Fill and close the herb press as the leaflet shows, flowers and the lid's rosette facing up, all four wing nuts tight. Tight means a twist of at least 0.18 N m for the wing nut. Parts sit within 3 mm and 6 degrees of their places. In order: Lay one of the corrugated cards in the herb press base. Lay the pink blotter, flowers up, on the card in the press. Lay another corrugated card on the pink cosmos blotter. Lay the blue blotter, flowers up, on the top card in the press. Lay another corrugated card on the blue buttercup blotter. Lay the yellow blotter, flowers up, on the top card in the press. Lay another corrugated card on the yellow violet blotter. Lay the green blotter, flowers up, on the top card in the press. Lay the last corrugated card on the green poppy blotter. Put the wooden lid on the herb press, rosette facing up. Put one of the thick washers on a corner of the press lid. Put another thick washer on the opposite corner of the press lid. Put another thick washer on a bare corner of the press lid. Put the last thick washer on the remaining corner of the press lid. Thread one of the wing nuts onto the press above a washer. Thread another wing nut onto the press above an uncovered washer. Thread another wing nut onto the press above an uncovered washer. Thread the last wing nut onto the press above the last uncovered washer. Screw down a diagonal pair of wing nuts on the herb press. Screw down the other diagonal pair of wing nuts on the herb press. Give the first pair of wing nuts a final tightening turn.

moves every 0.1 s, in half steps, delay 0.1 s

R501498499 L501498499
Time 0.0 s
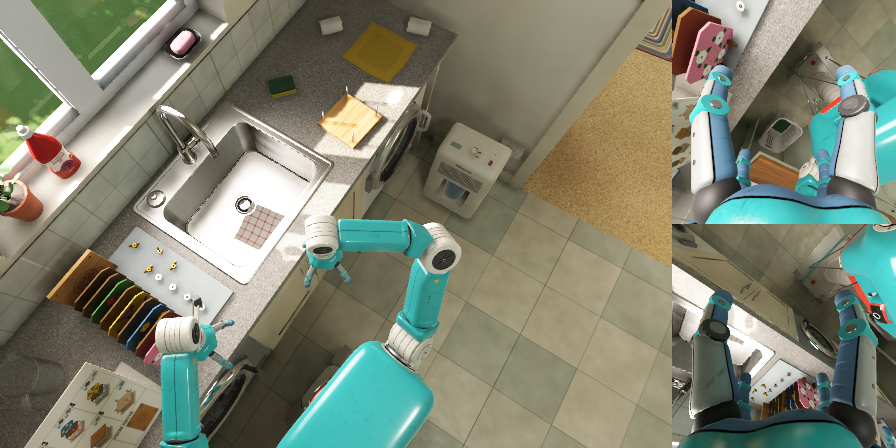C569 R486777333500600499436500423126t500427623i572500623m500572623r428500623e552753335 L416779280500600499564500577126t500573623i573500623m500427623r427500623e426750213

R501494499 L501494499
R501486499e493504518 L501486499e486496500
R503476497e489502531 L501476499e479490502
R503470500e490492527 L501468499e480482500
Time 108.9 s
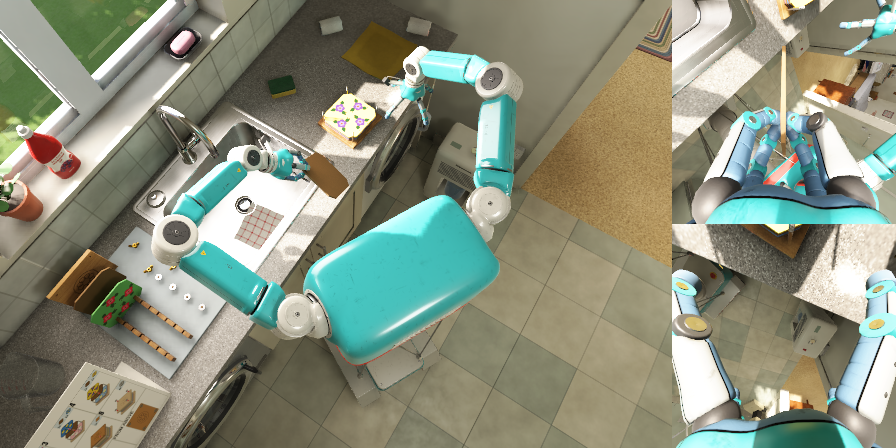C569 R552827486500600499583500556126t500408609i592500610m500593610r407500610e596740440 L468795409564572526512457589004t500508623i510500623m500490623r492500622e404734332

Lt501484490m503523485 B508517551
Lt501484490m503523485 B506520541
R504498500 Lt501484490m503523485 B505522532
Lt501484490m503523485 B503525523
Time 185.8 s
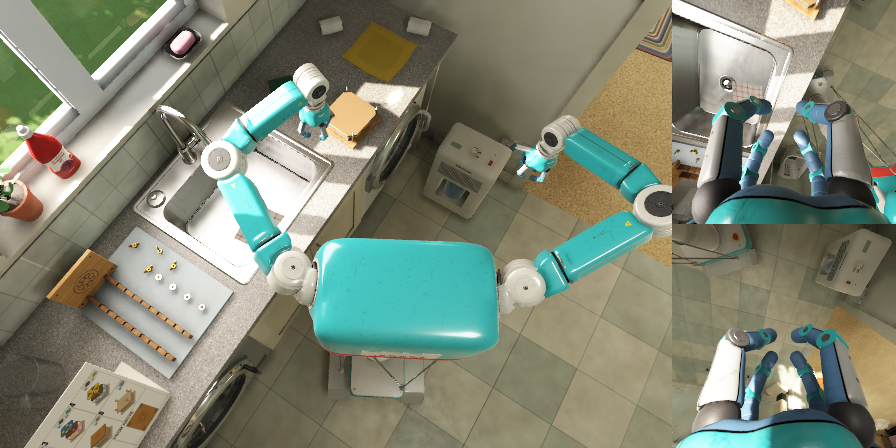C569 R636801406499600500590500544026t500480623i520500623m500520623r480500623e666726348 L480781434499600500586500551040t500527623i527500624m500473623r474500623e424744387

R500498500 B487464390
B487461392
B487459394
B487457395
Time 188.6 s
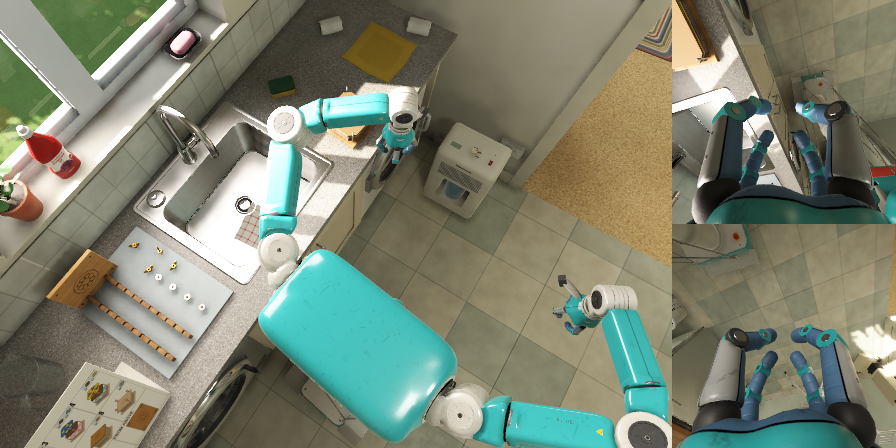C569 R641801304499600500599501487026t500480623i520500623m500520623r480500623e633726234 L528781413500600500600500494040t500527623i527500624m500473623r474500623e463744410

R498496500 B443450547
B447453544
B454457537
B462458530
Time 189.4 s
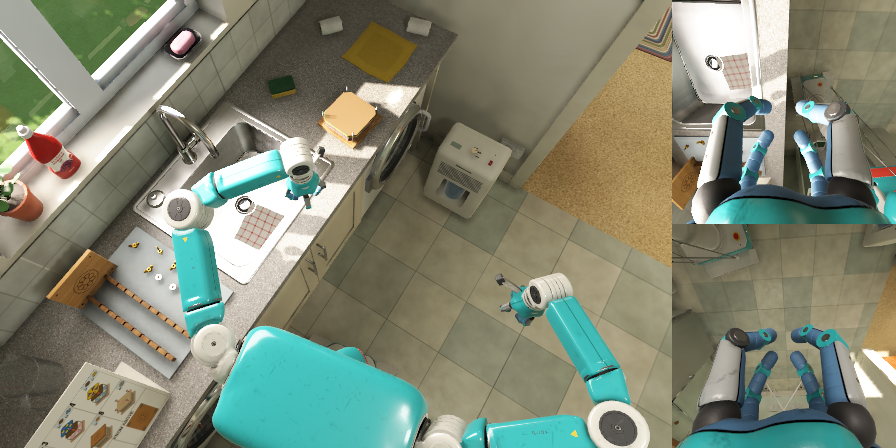C569 R611800308500600500599500516026t500480623i520500623m500520623r480500623e623726240 L471781381500600501597500524040t500527623i527500624m500473623r474500623e406744355

hold
hold
R489494500
R493494497
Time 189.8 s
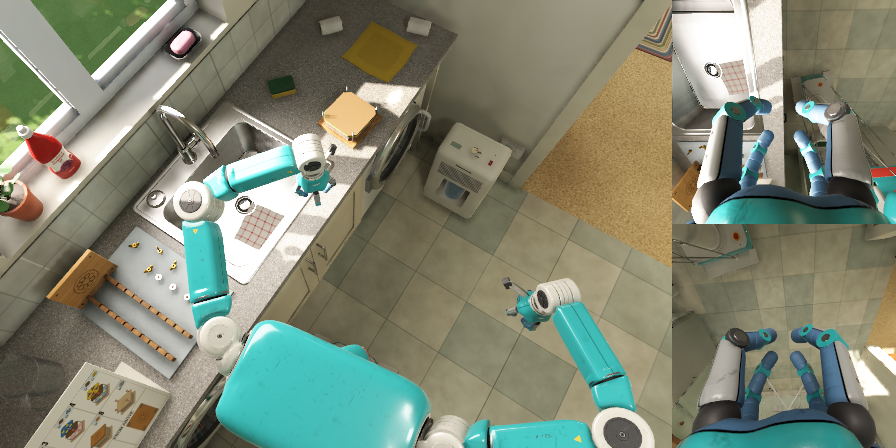C569 R614801307499600500599501513026t500480623i520500623m500520623r480500623e623726236 L476782383500600500598500521040t500527623i527500624m500473623r474500623e411744358

hold
hold
hold
R496496499
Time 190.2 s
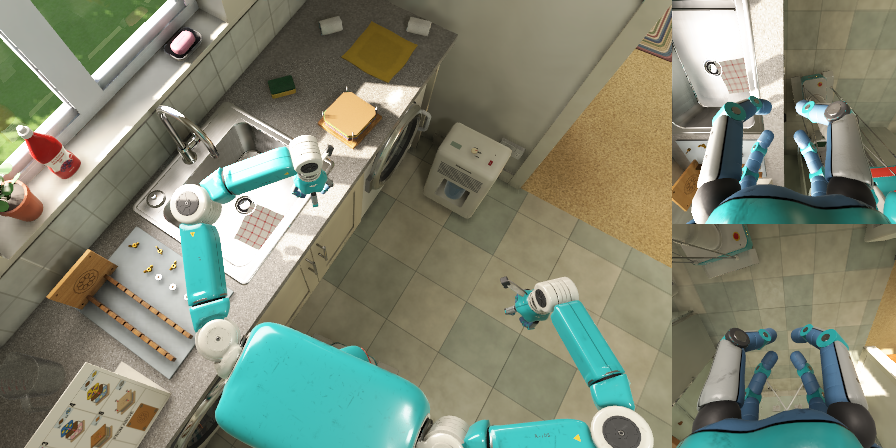C569 R614801306499600500599501513026t500480623i520500623m500520623r480500623e623726237 L476781383500600500598500521040t500527623i527500624m500473623r474500623e410744357

L493496495 B500500501
L477496493
R500500506 L448500501
R500498496 L419500497
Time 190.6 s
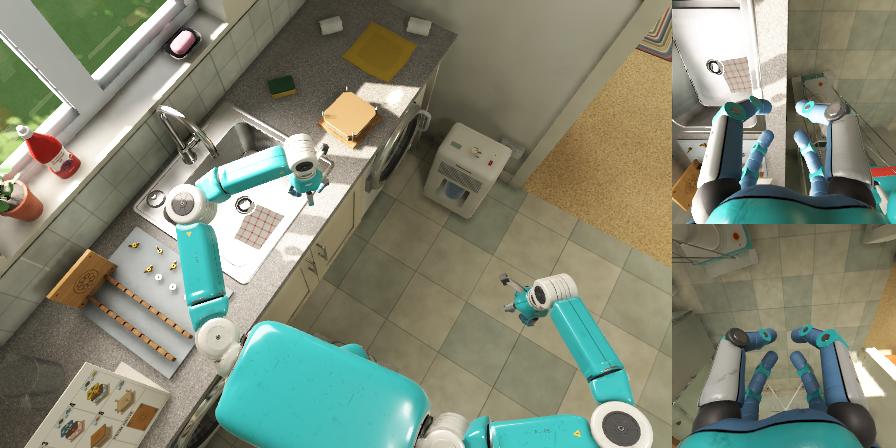C569 R614801308499600500599501514026t500480623i520500623m500520623r480500623e624726239 L472782384500600500598500522040t500527623i527500624m500473623r474500623e407744357

L397492489
R499494493 L379494490
L372498497
L372502497
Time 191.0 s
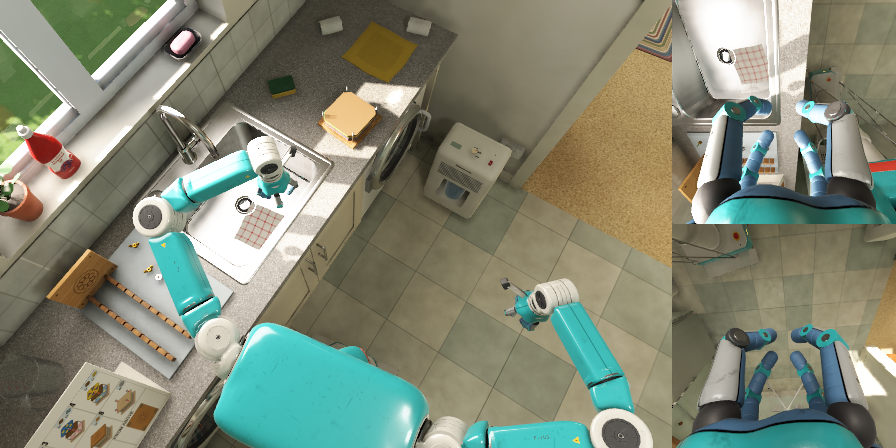C569 R614800306500600500599500513026t500480623i520500623m500520623r480500623e623727237 L449781382500600501598500521040t500527623i527500624m500473623r474500623e389744350

R500498500 L373498490
L372496481
L373496478
R499498502 L375498474
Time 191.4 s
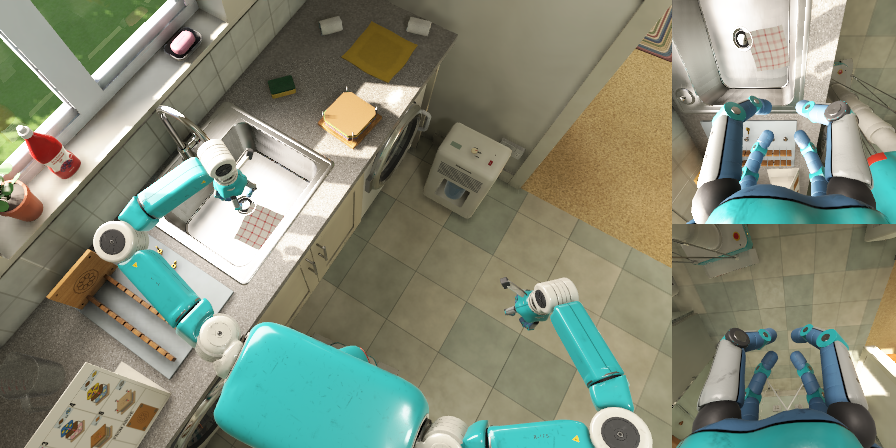C569 R614801306499600500599501513026t500480623i520500623m500520623r480500623e623726237 L421781379500600500598500521040t500527623i527500624m500473623r474500623e370742335

L378498471
L379498463499498502500
L380498457
L381500453e476474402
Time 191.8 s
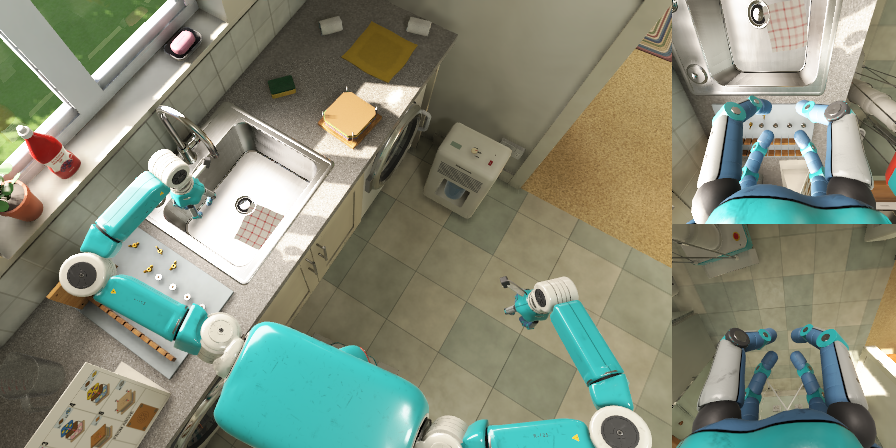C569 R614801306499600500599501513026t500480623i520500623m500520623r480500623e623726237 L394782373500600500598500522040t500527623i527500624m500473623r474500623e358737313

L383502454e482480409
L383506454
L383510454
L384516452
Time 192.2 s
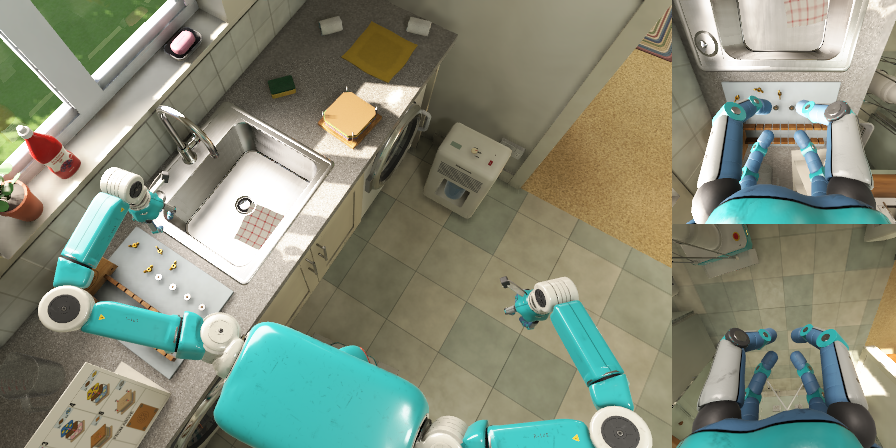C569 R614801306500600500599501513026t500480623i520500623m500520623r480500623e623726237 L369783363500600500598500522040t500527623i527500624m500473623r474500623e354732293

L385520452
L386528451
L389532450
L389532450500500500500e497510475
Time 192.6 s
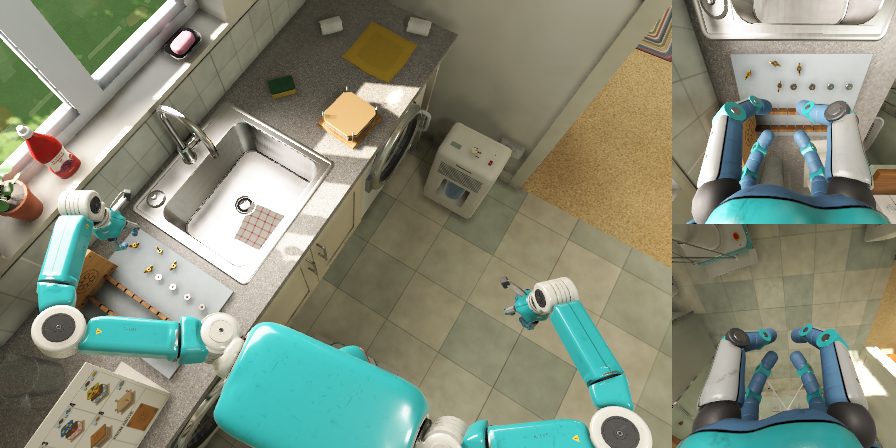C569 R614801306500600500599501513026t500480623i520500623m500520623r480500623e623726237 L344788352500600500597500522040t500527623i527500624m500473623r474500623e354729281

L391532450
L390534452
L388534451
L394534454
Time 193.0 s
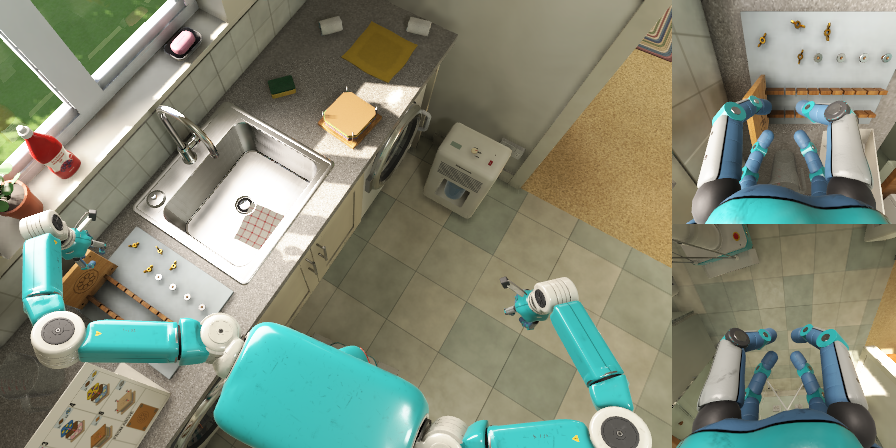C569 R614801306500600500599501513026t500480623i520500623m500520623r480500623e623726237 L319796341501600500597499522040t500527623i527500624m500473623r474500623e353732278

L404530455
L425522466
L451512478
L477504489
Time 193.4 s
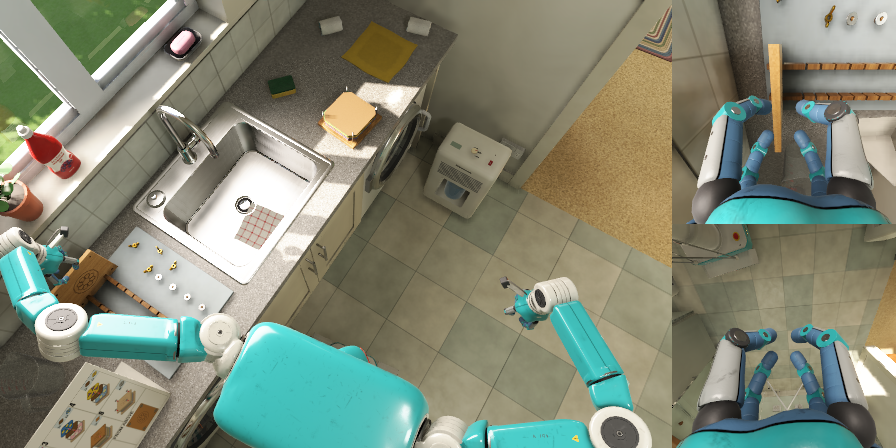C569 R614801306500600500599500513026t500480623i520500623m500520623r480500623e623726237 L301802333501600500597499522040t500527623i527500624m500473623r474500623e352736282

L493500495
hold
hold
hold
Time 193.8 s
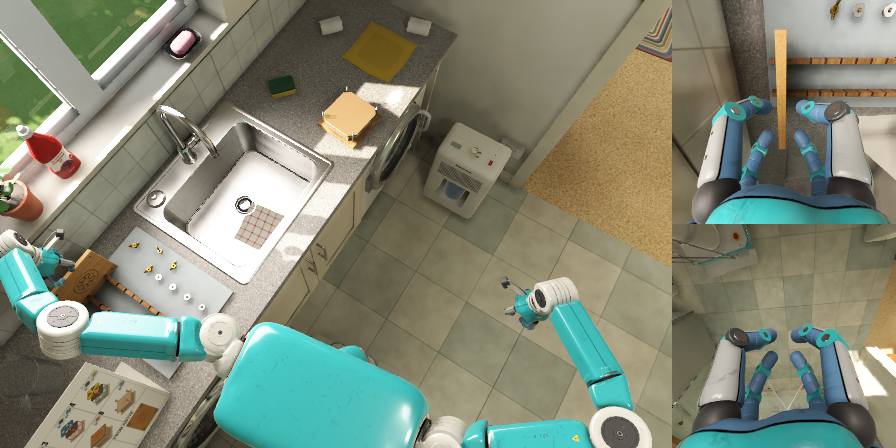C569 R614801306500600500599500513026t500480623i520500623m500520623r480500623e623726237 L299803332500600500598500522040t500527623i527500624m500473623r474500623e351737283

hold
hold
L499510502500498500500
L497524503
